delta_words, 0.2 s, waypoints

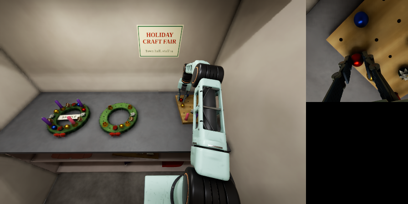R 240 664 680, 0 100 0, 91 0 -41, 30. Base. Camera 726, 0 72 70, 100 0 0

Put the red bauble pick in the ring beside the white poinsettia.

R left 3 up 35 near 1 close 6 B500500500
